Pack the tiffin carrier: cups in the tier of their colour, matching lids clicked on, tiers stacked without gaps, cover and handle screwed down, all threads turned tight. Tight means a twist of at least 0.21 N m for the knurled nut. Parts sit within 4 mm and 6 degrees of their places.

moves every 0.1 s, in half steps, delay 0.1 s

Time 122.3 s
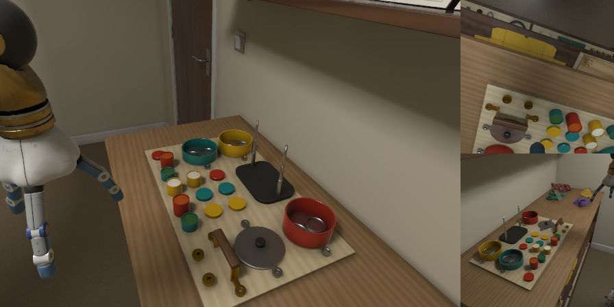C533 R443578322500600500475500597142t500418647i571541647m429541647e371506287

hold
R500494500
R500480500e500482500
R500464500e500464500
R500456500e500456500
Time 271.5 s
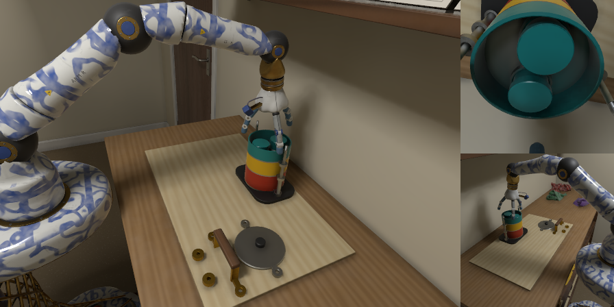C533 R536598431512599510482492598142t500418646i571541647m429541647e450527403

R492494488500504500500t500504500i497498500m502499500
R484488471500508500500t500509500i492496500m507496500
R470488450501514502500t500512500i490494500m510494500
R460494430499520502500t500511500i491495500m510495500
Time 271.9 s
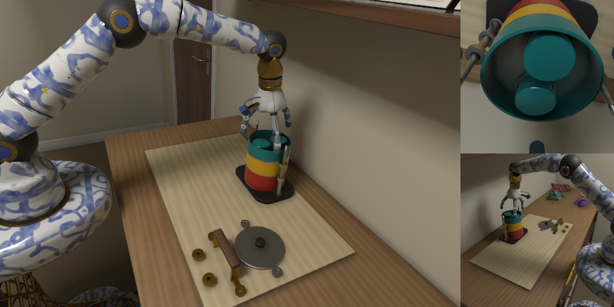C533 R533596427513599510486492599136t500424647i566538647m434538647e448524402

R459496418499524504500t500508500i491495500m509495500
R463498417499526504500t500506500i491495500m510495500
R472500414499528504500t500505500i491495500m509495500e474474482
R483500414499530502500t500505500i491494500m509495500
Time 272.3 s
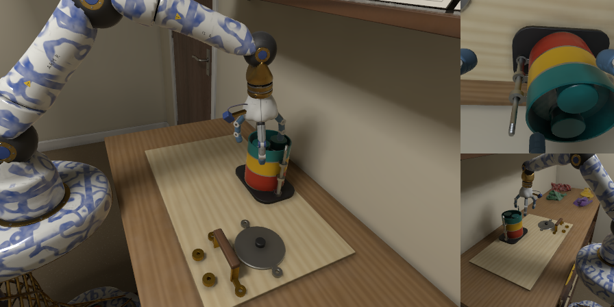C533 R525596409512599508505492600111t500435647i554532647m446531647e440514395

R490498418497530503500t500506500i491494500m509494500
R497500420497532503500t500507500i490494500m510494500
R501500421499532502500t500508500i490495500m510494500
R504502424499530502500t500509500i490495500m510494500
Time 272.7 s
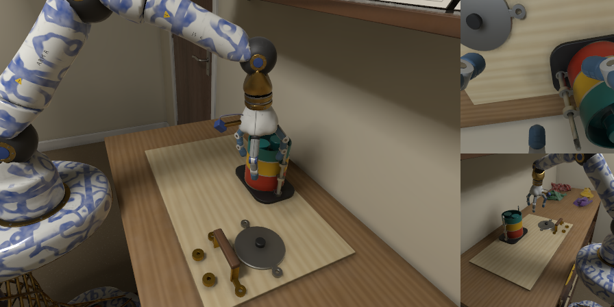C533 R523596391512599504529493596089t500443647i544525647m457525647e438511392

R507512426499532502500t500508500i490494500m510494500
R509528427499532502500t500508500i489494500m511494500
R507550434498528501500t500510500i489494500m511494500
R506566445499522498500t500512500i494496500m505497500
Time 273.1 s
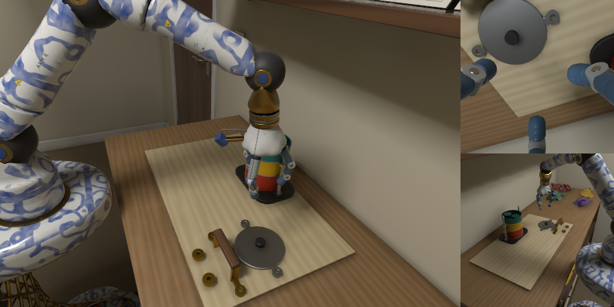C533 R525601374511599501550494586064t500453647i532518647m468518647e442512388

R503578460500516500500t500512500i495497500m505497500
R503584472500512500500t500512500i496498500m503498500
R502588483499508498500t500502500i496497499m505497499
R501584487498504499500t500506498i489494496m511494496e533534506
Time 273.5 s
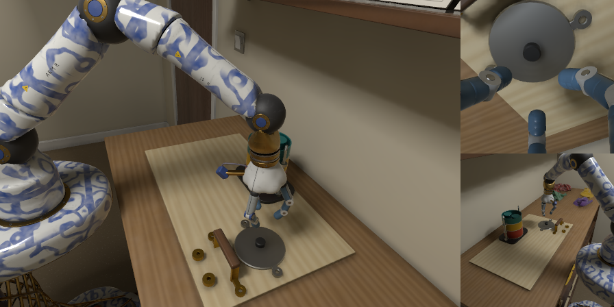C533 R526618366511599500560494580045t500468647i525515647m474515647e448518386

R501566496t500504500i499500500m501500500
R500546500t500506498i495497498m505497498
R498522501t500500501i505503502m495503502
Rt500500501i504502501
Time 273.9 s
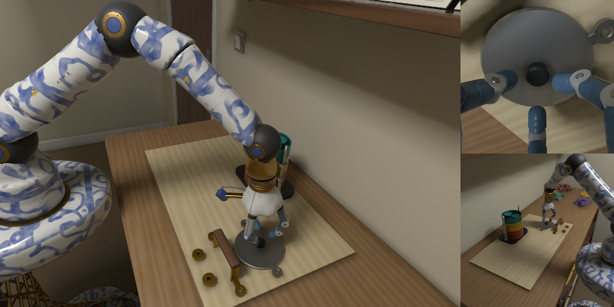C533 R526631365511599499561494579033t500472646i520512645m480512645e454524386

Rt500500501
hold
R500502500500502500500
R500516500
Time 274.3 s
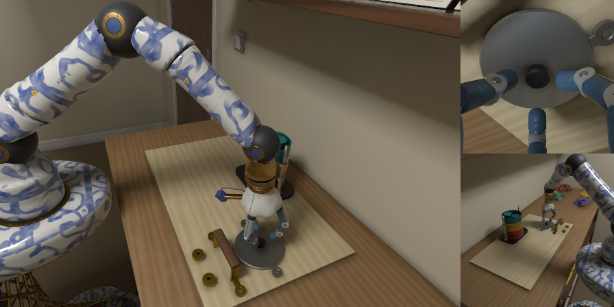C533 R526631365511599499561494579040t500472647i524514647m476514647e454525386

R502528499501500502500
R502530499
R499526498
R498516501
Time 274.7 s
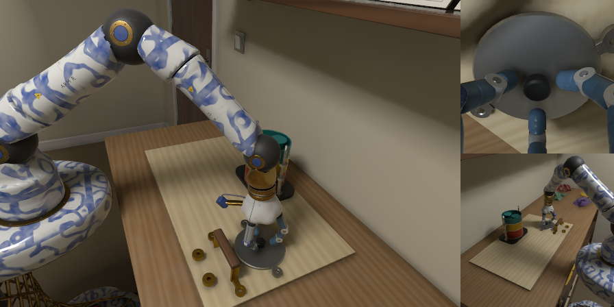C533 R526637365510599499561495579040t500472647i524514647m476514647e457527386

hold
hold
R500500500t500505500i496498500m505497500
hold
Rt500505500m505497500
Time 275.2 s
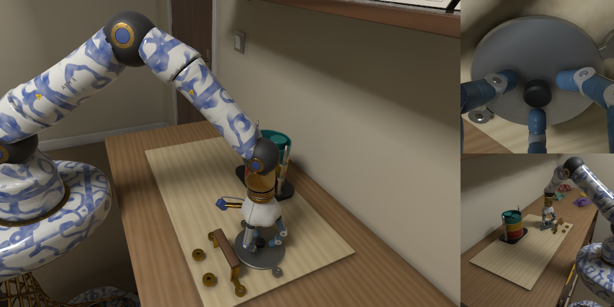C533 R526638365510599499561495579039t500473647i524514646m476514647e457528386

Rt500505500i496498500m505497500
Rt500505500i496498500m505497500
Rt500505500i496498500m505497499
Rt500505500i496497500m501499499
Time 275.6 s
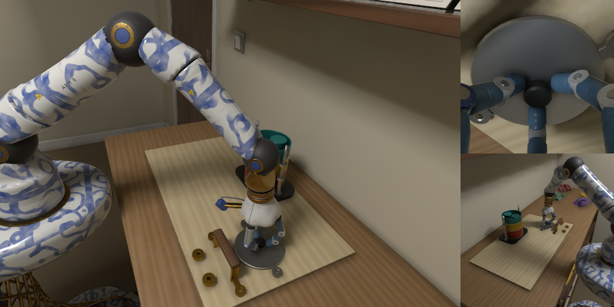C533 R526638365510599499561495579026t500480647i519511647m482510647e457528386

Rt500499500i496497500
Rt500503498i496498498m506497497
Rt500506497i493496496m511494496
hold
Rm509495496
R500486500
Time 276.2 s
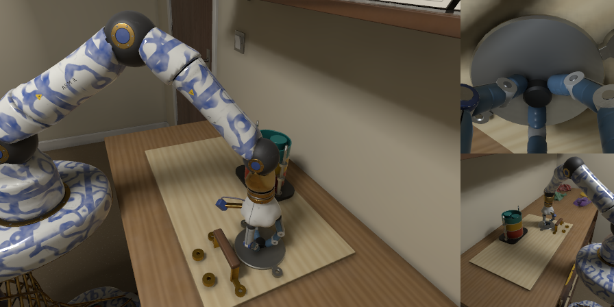C533 R526638365510599499561495579022t500481646i517510646m484509647e457528386

R500462500
R500434500t500507497i492496496
R498408501
R499394504m509494496
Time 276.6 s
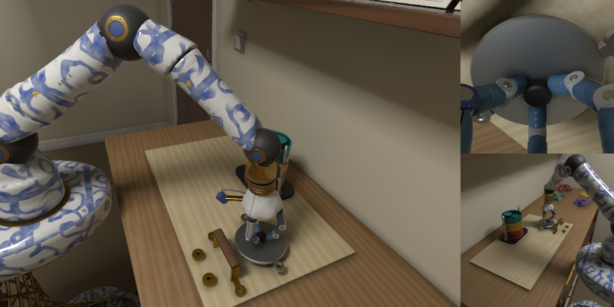C533 R526631365511599499561494579021t500481646i517510646m484509647e454524386

R501392512t500508496i491495495m510494495e463464510
R504394524500502500500t500509496i490495495m511493494e466470513
R506398538501500498500e468474513
R508408554
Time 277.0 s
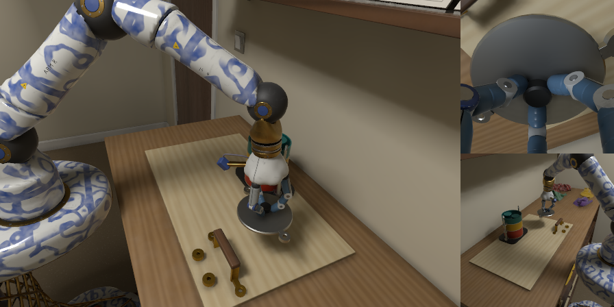C533 R527608368511599499562494578021t500482646i517510646m484509647e446516387

R511422570501500496500
R513440586503500495500
R514458596505500495500
R516474603505498495500
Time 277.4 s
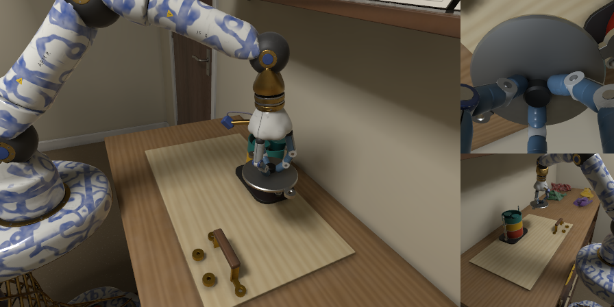C533 R529591383514599500561491578021t500482646i517510646m485509647e441513391

R516490605502498493500
R516498605502500493500
R515500606
R515502606
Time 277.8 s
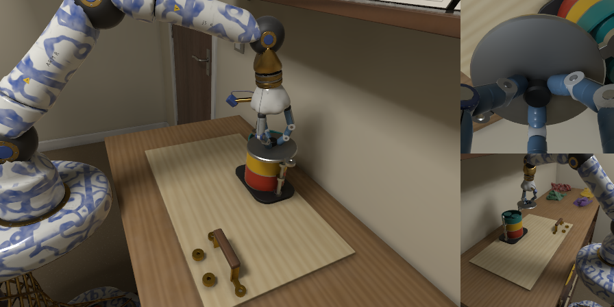C533 R532587406519598502561487578021t500482646i517510646m485509647e440515399

R517504607499500504500
R516506589498500509500
R510508553495500512500
R504506524495500512500
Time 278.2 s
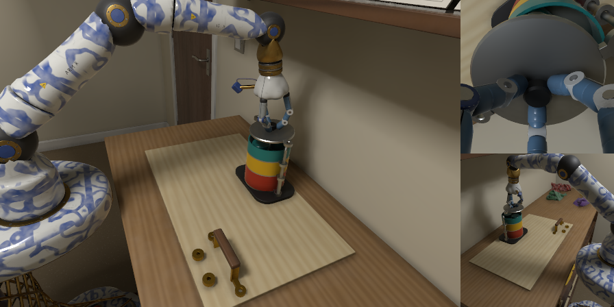C533 R535588428515599501561490578021t500482646i517510646m485509647e447526408

hold
hold
hold
hold
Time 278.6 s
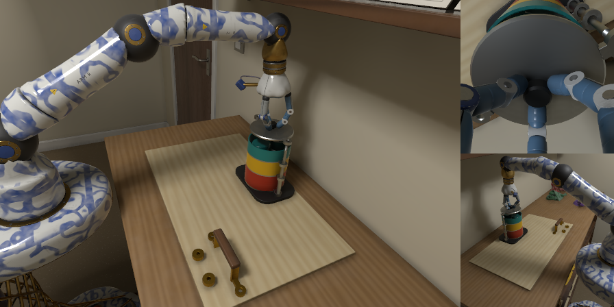C533 R536589431510599498562495579021t500482646i517510646m485509646e452532409

R499504498499498498500
R498512499
R498522499
R500528500i490494495m510492495
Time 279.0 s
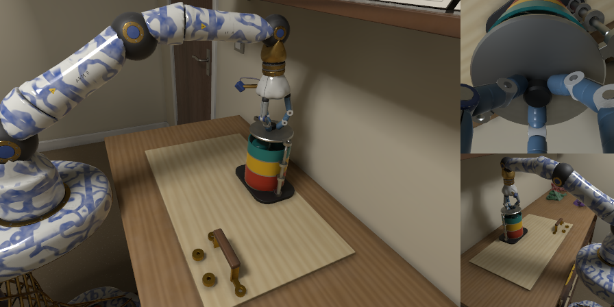C533 R536591431511599498561495579021t500482646i517510646m485509646e451531409

R500530500
R500524500
R499512498
hold
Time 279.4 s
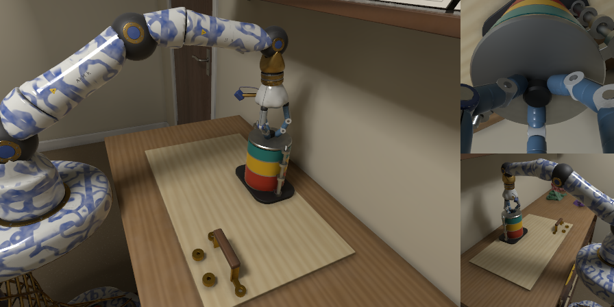C533 R536597431511599498561495579021t500482646i516510646m484508647e451532410

R498498501
hold
hold
hold
